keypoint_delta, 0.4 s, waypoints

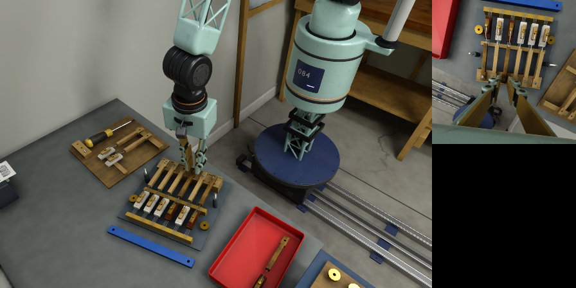R -62 701 594, 0 100 0, -92 0 38, 21. Base. Camera 785, 1 72 70, 100 -1 0

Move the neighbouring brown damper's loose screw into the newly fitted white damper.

R500510500 B500500500
